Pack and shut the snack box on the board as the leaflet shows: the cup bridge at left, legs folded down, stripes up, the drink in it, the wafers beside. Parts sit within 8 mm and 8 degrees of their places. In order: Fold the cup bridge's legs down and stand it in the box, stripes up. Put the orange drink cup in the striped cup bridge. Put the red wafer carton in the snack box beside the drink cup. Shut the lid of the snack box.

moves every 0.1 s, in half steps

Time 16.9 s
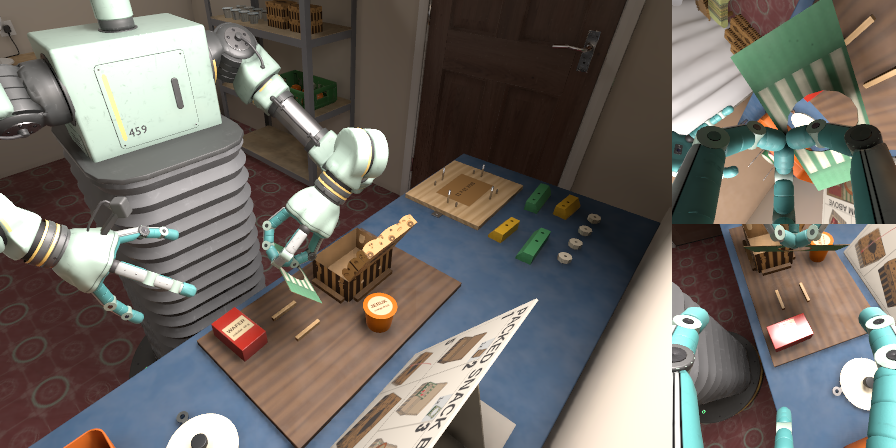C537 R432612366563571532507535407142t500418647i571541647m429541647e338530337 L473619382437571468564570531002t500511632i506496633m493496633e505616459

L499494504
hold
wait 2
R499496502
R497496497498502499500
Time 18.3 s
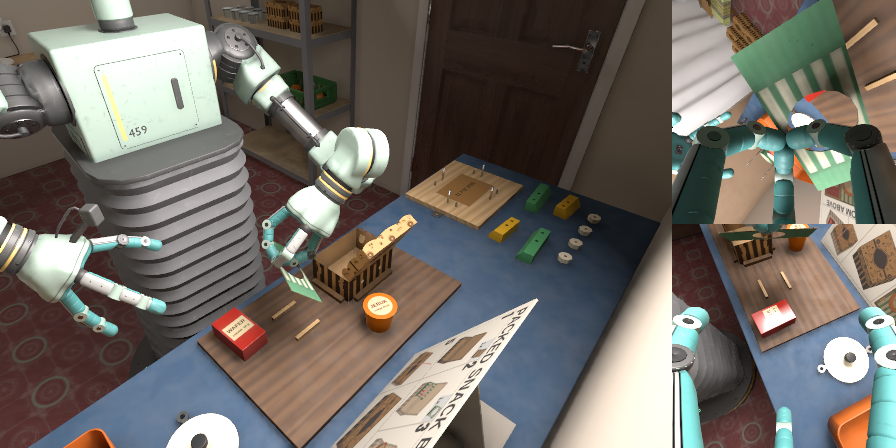C537 R425610356566572522497532405142t500418647i571541647m429541647e327530341 L473618382437571468563571532002t500511632i506496633m493496633e505617459

R450484448497522500500
R447486448498524499500
R446488452500524497500
R446490455501524496500
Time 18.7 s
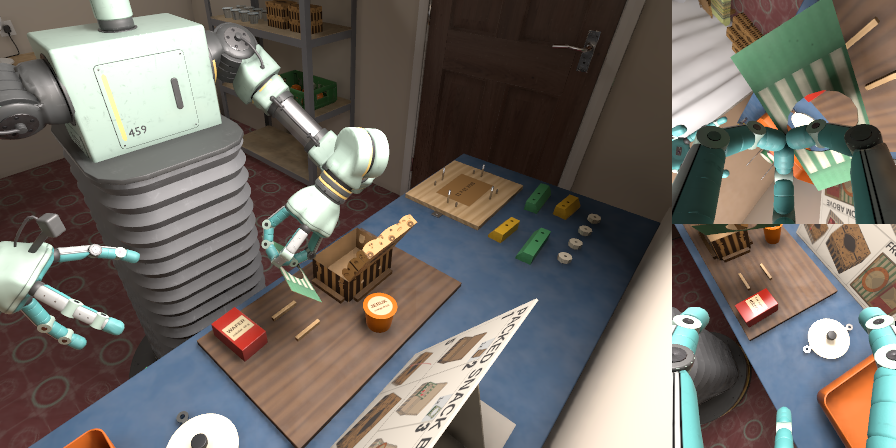C537 R418608348569572514486531406142t500418647i571541647m429541647e315532346 L473618382437571468563571532002t500511632i506496633m493496633e505617459

R450494461504524495500e429546532
R453498466505524494500e432556532
R458504473508524494500e436566530
R467508480509522492500e441576527
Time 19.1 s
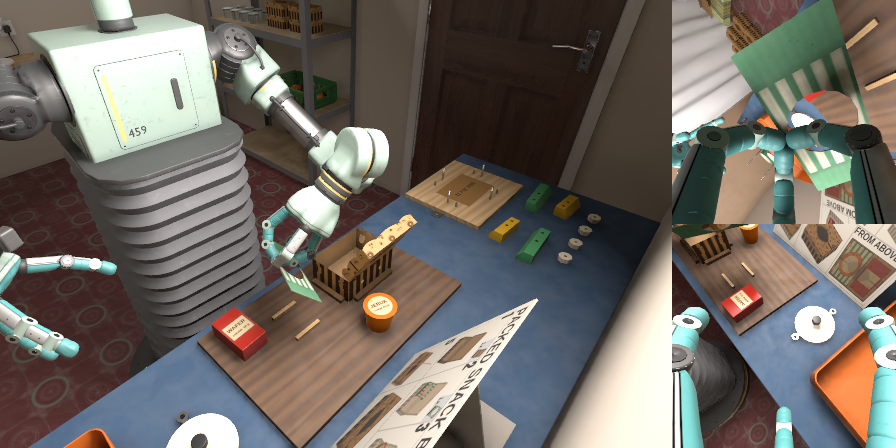C537 R410608341572569506475534409142t500418647i571541647m429541647e304540352 L473618382437571468563571532002t500511632i506496633m493496633e505617458

R476512488510518491500e454584521
R490516497513514490500e464594515
R502520504515510489500e474600509
R515522513516508490500
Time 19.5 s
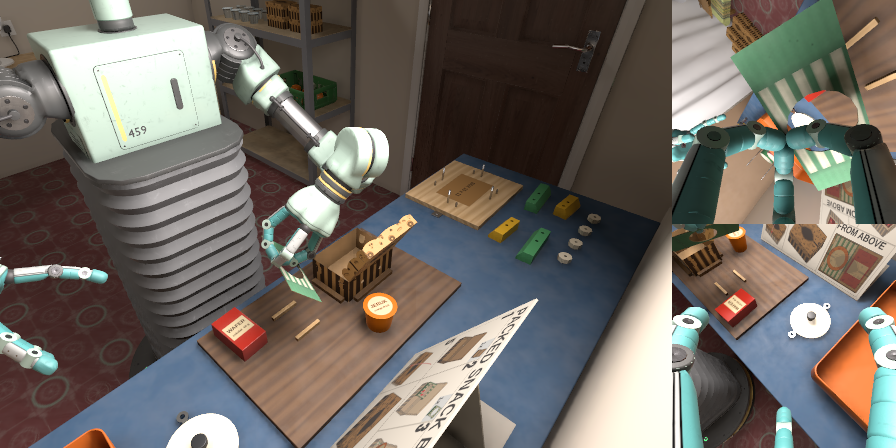C537 R408611339576565504469542414142t500418647i571541647m429541647e298553355 L473618382437571468563571532002t500511632i506496633m493496633e505617458

R529520521515504489500e504608495
R544520529516500490500e517614488
R557516535515494489500e531610482
R569512542513490490500e551604473
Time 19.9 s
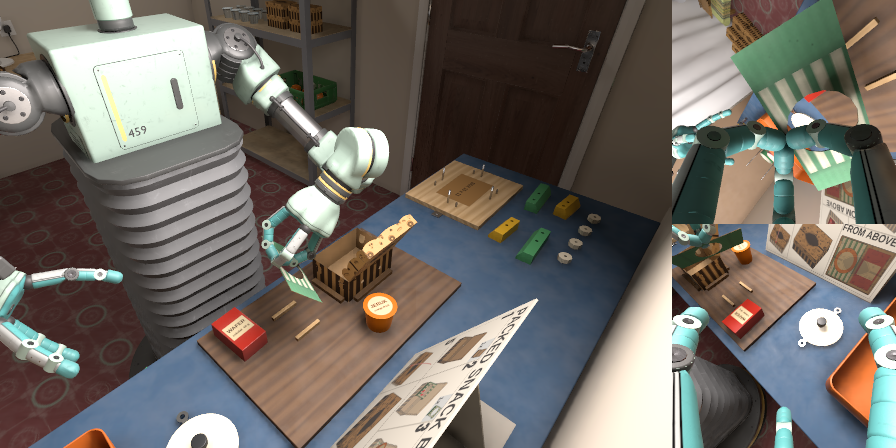C537 R413614342580560509471550419142t500418647i571541647m429541647e298569354 L473618382437571468563571532002t500511632i506496633m493496633e505617459

R578508547511486493500e562594466
R584504552508482494500e574580461
R589500556505480497500e587568455
R591494560503478497500e594554453
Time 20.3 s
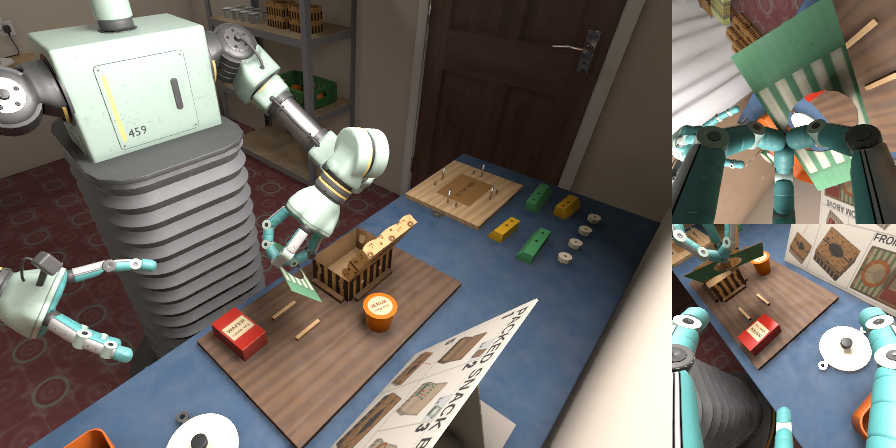C537 R425615350581556518479556420142t500418647i571541647m429541647e308582348 L473618382437571468563571532002t500511632i506496633m493496633e505617459

R589490561500478500500e599540453
R587486562497476500500e604528454
R582484561495476503500e606512453
R577484561491476505500e605502455
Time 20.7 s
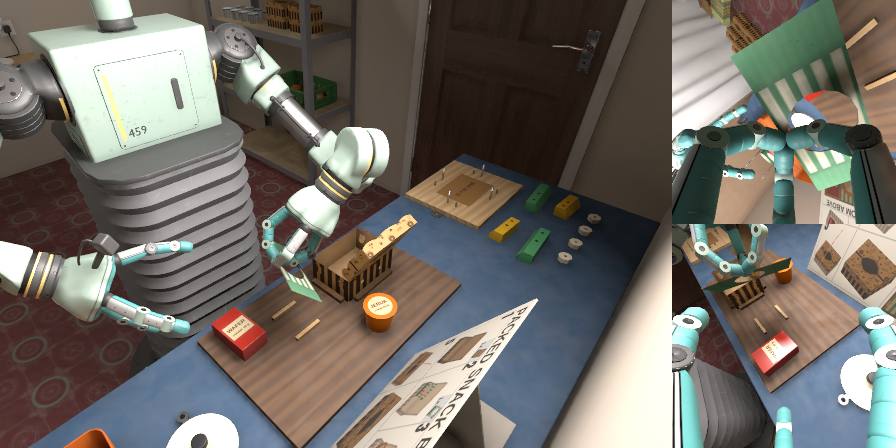C537 R439614359578556528489556418142t500418647i571541647m429541647e323587341 L473618382437571468563571532002t500511632i506496633m493496633e505617458

R571482559488476505500e604492459
R563482555486478507500e599484463
R557482550485480506500e592476467
R548484545484482507500e588472472
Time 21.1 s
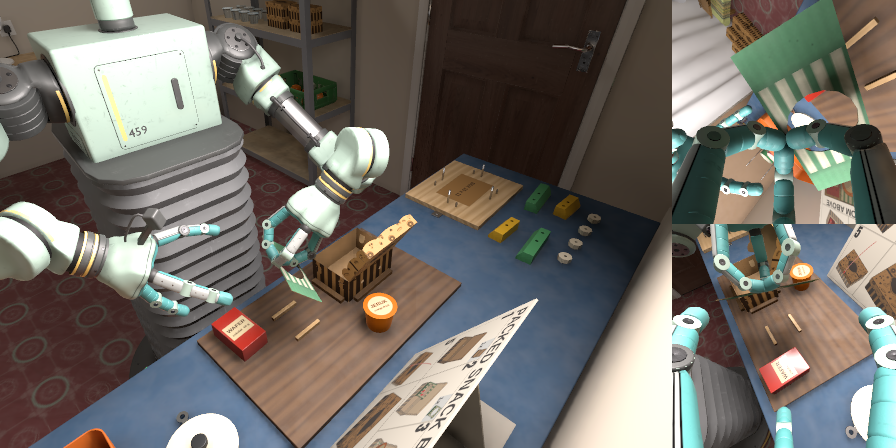C537 R449612367572561533498550413142t500418647i571541647m429541647e338585335 L473618382437571468563571532002t500511632i506496633m493496633e505617458

R542486540484484507500e582468477
R536486535484484507500e573468480
R531488531484486507500e564466483
R527490527486488507500e556470486
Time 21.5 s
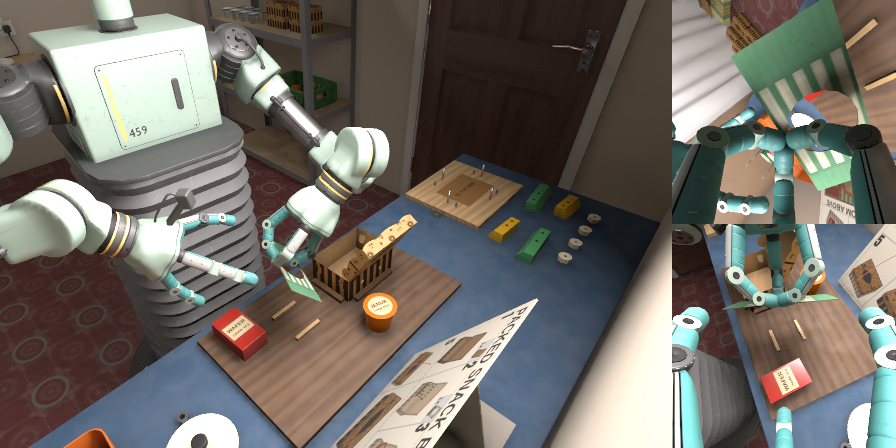C537 R455611372567566534504542410142t500418647i571541647m429541647e349580332 L473618382437571468563571532002t500511632i506496633m493496633e505617458

R522490521488492505500e552470491
R517492517489494504500e538476492
R513494513492496504500
R507496511493496502500
